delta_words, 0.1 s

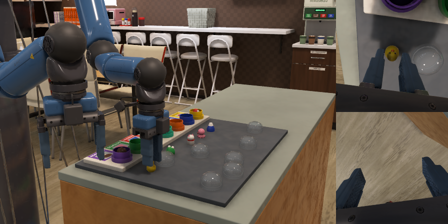R -189 287 701, 0 100 0, 93 0 38, 94. L -43 379 908, 0 100 0, 55 0 83, 27. Base. Camera 1226, 0 27 96, 100 1 0

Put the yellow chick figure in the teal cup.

R right 0 L right 0 tipaway 0 close 3 B500500500
